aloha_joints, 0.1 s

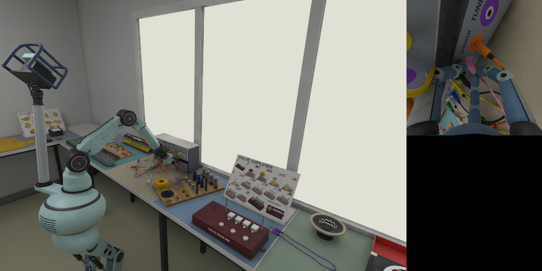R joints 29 45 96 -60 -19 -119, 611 -282 57, 68 -10 -73, -66 35 -66, 15, tips 0 -24 147, 8 8 145, -9 7 145. Torso joints 284. Base. Camera -872 -1080 857, 89 33 -31, 35 -94 2
[0.502, 0.787, 1.681, -1.051, -0.331, -2.081, 0.11, 0.000, -0.024, 0.147, 0.008, 0.008, 0.145, -0.009, 0.007, 0.145, 0.284, 0.000, 0.000, 0.000]

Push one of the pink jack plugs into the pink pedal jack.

[0.496, 0.813, 1.616, -1.134, -0.312, -1.987, 0.03, 0.000, -0.024, 0.147, -0.003, 0.001, 0.138, 0.002, 0.000, 0.139, 0.284, 0.000, 0.000, 0.000]
